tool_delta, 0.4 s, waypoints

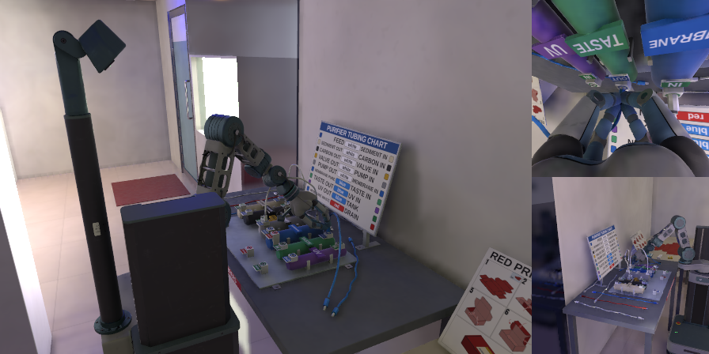R 205 621 1299, 70 71 -4, 45 -40 80, 4, tips 0 -8 158, 11 0 159, 0 15 158, -13 0 159. Base. Camera 728, -1 32 95, 100 2 0

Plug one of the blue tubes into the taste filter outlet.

R500500501501501500503t500492499i505500498m500503498r496500498 B500500500
